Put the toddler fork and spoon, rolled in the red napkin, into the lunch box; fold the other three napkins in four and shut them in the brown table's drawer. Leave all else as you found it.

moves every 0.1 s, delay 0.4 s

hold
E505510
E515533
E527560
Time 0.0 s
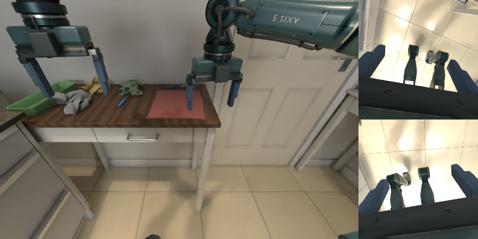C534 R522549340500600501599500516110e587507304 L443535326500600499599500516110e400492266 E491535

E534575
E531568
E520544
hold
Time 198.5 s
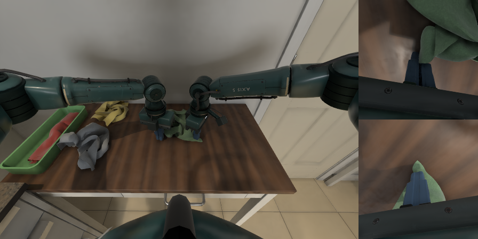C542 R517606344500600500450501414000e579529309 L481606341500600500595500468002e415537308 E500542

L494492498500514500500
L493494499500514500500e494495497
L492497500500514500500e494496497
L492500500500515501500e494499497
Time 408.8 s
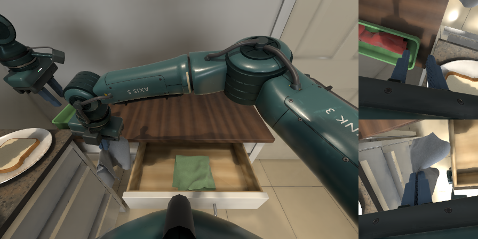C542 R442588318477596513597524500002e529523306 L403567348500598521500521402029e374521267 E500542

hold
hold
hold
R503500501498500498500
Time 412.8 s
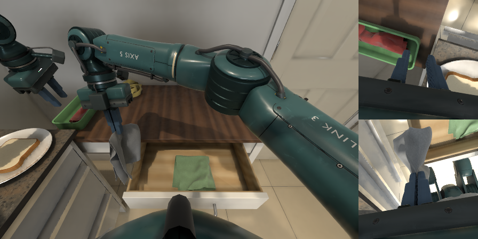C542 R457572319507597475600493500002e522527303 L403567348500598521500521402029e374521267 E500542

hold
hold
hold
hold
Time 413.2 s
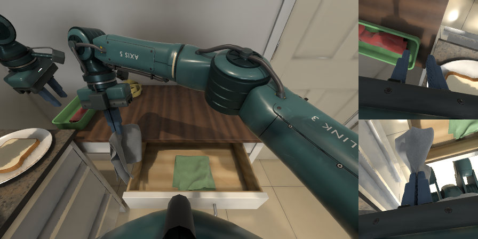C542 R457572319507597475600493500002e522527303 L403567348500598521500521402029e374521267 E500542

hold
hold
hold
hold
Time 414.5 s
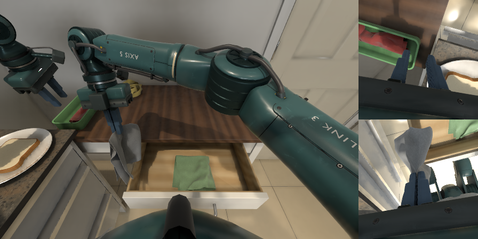C542 R457572319507597475600493500002e522527303 L403567348500598521500521402029e374521267 E500542

R487505505505500507500
R489506504505500507500
R494509503
R498513501501500501500
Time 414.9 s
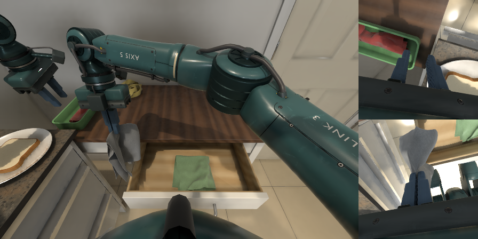C542 R453573320500598480600499499002e523527304 L403567348500598521500521402029e374521267 E500542

R499516500501500500500
R500518500
R500519500
R500520500
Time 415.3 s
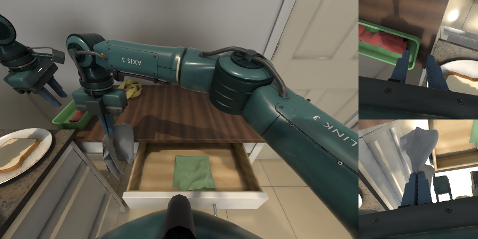C542 R449576322492599486600508500002e524528305 L403567348500598521500521402029e374521267 E500542

R500518500501500500500
R501515500
R504510501501500501500
R508507501502500501500
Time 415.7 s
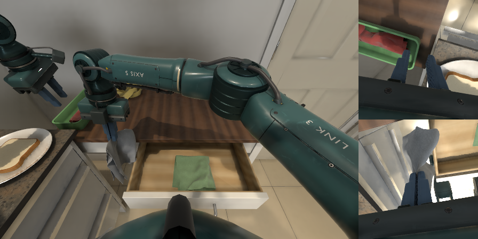C542 R449584322492599487600508500002e524532305 L403567348500598521500521402029e374521267 E500542

R512506500
R515505499501501501500
R516505499501501501500
R517505500501500501500
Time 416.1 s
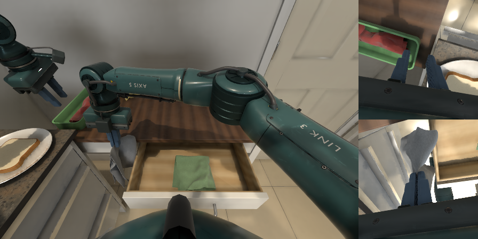C542 R449590322492599488600509500002e526535306 L403567348500598521500521402029e374521267 E500542

R518505500502500502500
R519506499502500504500
R520506498502500505500
R520506498502500505500
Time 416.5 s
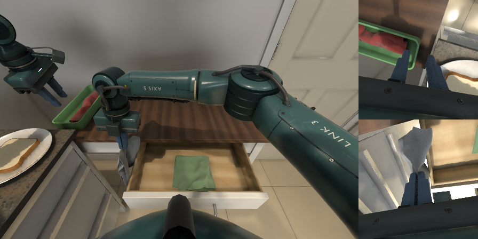C542 R455593322490599491599510499002e534535309 L403567348500598521500521402029e374521267 E500542

R517505498502500505500
R513504499501501505500
R507502499501501503500
hold
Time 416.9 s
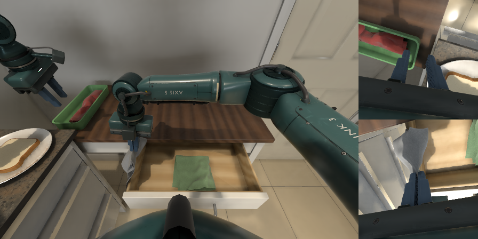C542 R464595322485599494599515500002e546536312 L403567348500598521500521402029e374521267 E500542

hold
hold
hold
hold
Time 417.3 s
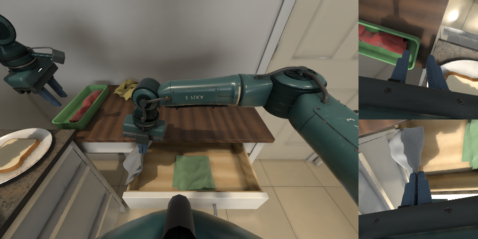C542 R469597321478597497598522499002e556537313 L403567348500598521500521402029e374521267 E500542

R502502500500500503500
R506504499500500505500
R509506498500500506500
R511507497501500506500
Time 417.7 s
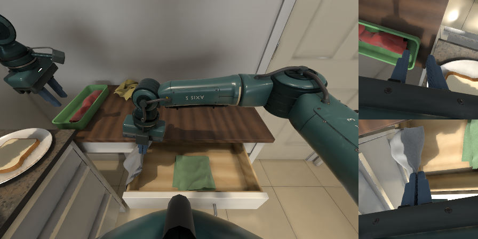C542 R469597321478598497598522499002e556537313 L403567348500598521500521402029e374521267 E500542

R513508496501500506500
R513508497500499506500
R513509498500499506500
R512509498500500506500
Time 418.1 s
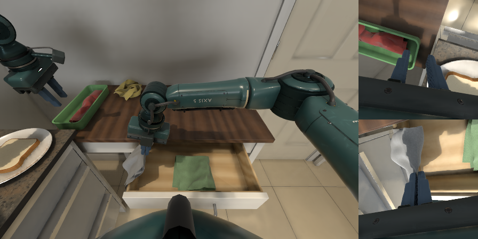C542 R471599320472596497596528499002e561539313 L403567348500598521500521402029e374521267 E500542

R511509498500501506500
R510509499500500505500
R509510499501500505500
R508510499501500505500
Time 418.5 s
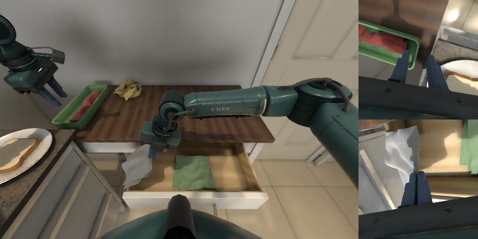C542 R477602319464593498593536500002e571543311 L403567348500598521500521402029e374521267 E500542

R508510499500501505500
R509510499500501505500
R509511499501500505500
R508512500501500505500
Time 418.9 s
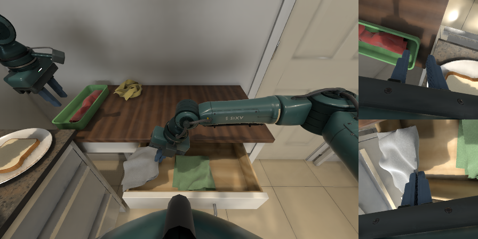C542 R482606319456590499590544500002e580547309 L403567348500598521500521402029e374521267 E500542

R508513500500500505500
R509513501500500505500
R509514501500500505500
R509515500500500505500
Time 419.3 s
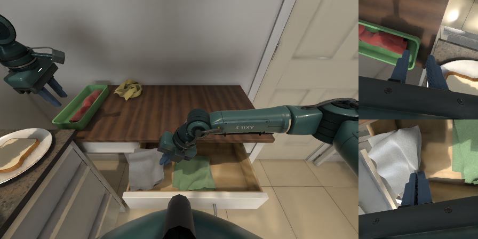C542 R485611318449586500586551500002e586552306 L403567348500598521500521402029e374521267 E500542

R509515501500500504500
R509514501500500504500
R509513501500500503500
R509512501500500502500
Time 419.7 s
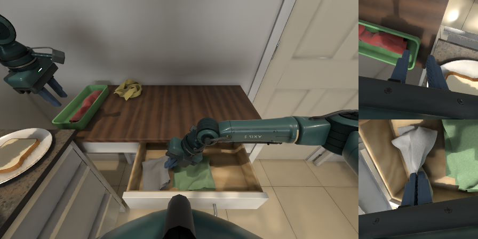C542 R489617318443582500582557500002e592557302 L403567348500598521500521402029e374521267 E500542

R509512501500500502500
R509511502
R508509502500500502500
R505506501
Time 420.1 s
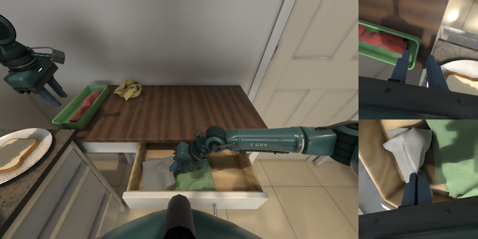C542 R493623319438579500579562500002e597561298 L403567348500598521500521402029e374521267 E500542

R503503501
hold
hold
hold
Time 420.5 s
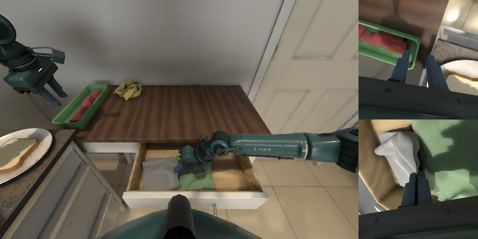C542 R497628320436577500577564500002e599563296 L403567348500598521500521402029e374521267 E500542

R501500502499502500500
R503500503498503500500e502497500
R505500505498503501500e503495500
R506499506498502501500e503497499
R505499506498502500500e502501498
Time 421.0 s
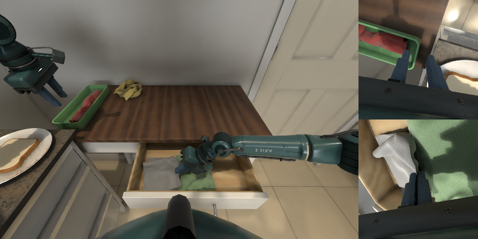C542 R497628320436577500577564500002e600564295 L403567348500598521500521402029e374521267 E500542

R504500504498502500500e501501499
R502500502499502500500
R501500501
hold
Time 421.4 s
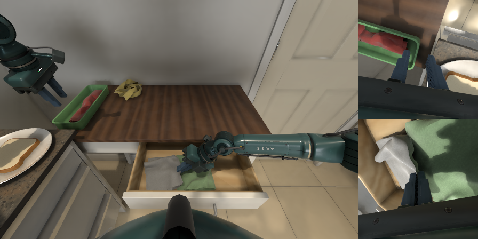C542 R499628322435576500576565495002e601563295 L403567348500598521500521402029e374521267 E500542

hold
R500500500500500500510
R500500500500500500506
R500500500500500500506
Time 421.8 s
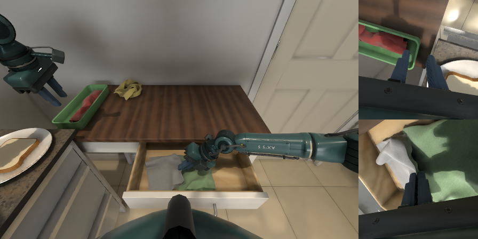C542 R500628323435576500576564492002e601562295 L403566348500598521500521402029e374521267 E500542

R500499500
R500498500500500500507
hold
R500498500
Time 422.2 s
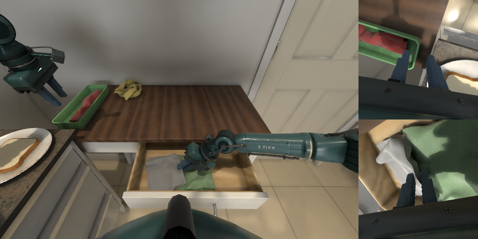C542 R500628323435576500576564492008e601562295 L403566348500598521500521402029e374521267 E500542

R502494500
R505489500
R508486500
R510484500500500499505
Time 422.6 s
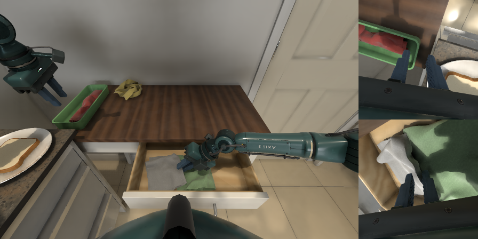C542 R500627323435576500576564492016e602562295 L403567348500598521500521402029e374521267 E500542

R512482499500499494500
R513481499501498490507
R514480499501497488500
R515478498501497487503
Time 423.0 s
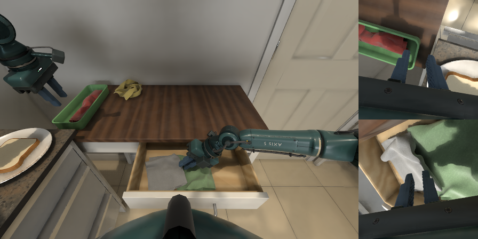C542 R503622323436576501576564492016e604560294 L403567348500598521500521402029e374521267 E500542

R514478498501498487500
R513480498501498487503
R512484498501497487500
R509488498501498488500
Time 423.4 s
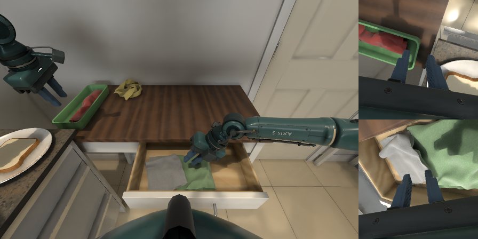C542 R509614322448585500585552496027e606552294 L403567348500598521500521402029e374521267 E500542

R505494499500499492500
hold
hold
hold
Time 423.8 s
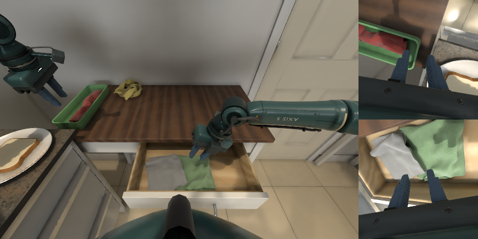C542 R515606322465594500594535499030e604543297 L403567348500598521500521402029e374521267 E500542

hold
hold
R499501500
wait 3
R502496501499506499500
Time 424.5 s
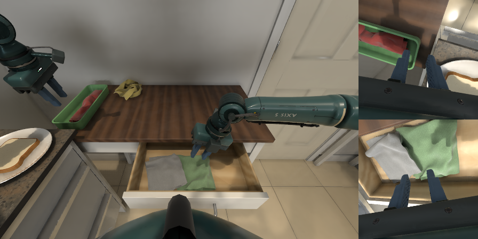C542 R515605321470595500595530500030e603541298 L403567348500598521500521402029e374521267 E500542

R505492501497513497500
R507489502496516497500e500488499
R507487502496516497500
R508485503496515496500
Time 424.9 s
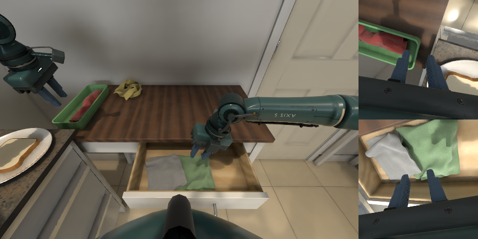C542 R515605321470595500595530499030e602541298 L403567348500598521500521402029e374521267 E500542

R509483503496515496500
R509482503496515497500
R510483502496515497500
R510484503496516496500
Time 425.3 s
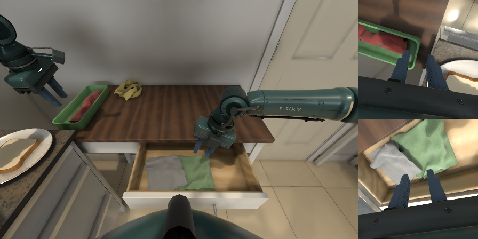C542 R518600322475597501593525475030e603537298 L403567348500598521500521402029e374521267 E500542

R509485503496516496500
R508486502497515498500
R509487502497515499500
R510488501497515500500
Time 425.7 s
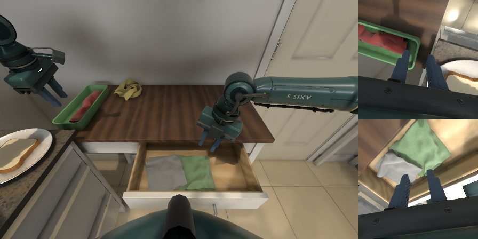C542 R523593323480598501586518452030e604533297 L403567348500598521500521402029e374521267 E500542

R510489502497515500500
R510488502497515500500
R510488502498515500500
R510488502498515500500
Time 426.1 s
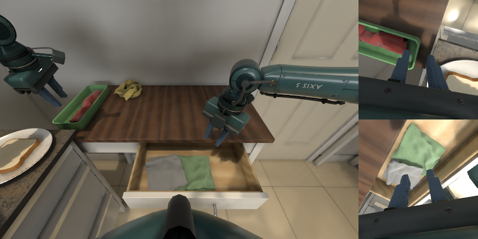C542 R526586324482598500573513432030e605530295 L403567348500598521500521402029e374521267 E500542

R510488501497516500500e505491493
R510489502497516499500
R510489502497515500500
R509490502497515500500
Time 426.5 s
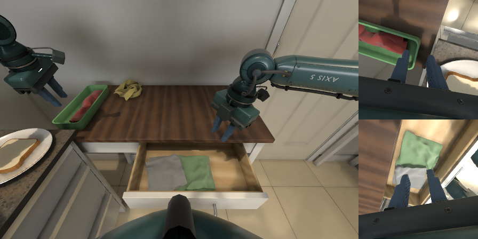C542 R531581325482598500555510417030e608528292 L403567348500598521500521402029e374521267 E500542

R509491501497515500500
R508492501497515500500
R507493501497515500500
R505494501497516499500
